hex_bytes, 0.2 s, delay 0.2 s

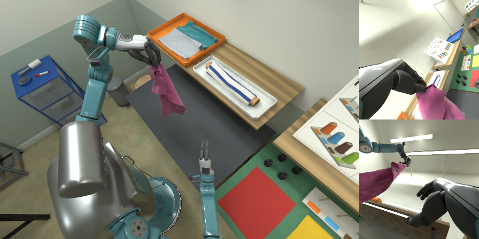R 21 766 297, 13 -6 99, -4 -100 -5, 59, tips 15 10 124, 21 84 126, 4 84 125. L -138 400 464, 45 90 -2, -89 45 3, 0, tips 12 -41 125, 22 -47 125, 3 -50 127. Base. Camera 1073, -11 86 50, 99 13 0

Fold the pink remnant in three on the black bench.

8C781D88165088977462F8008008008008008008008008008687B971681D83E899FFF800800800800800800800800800800800800
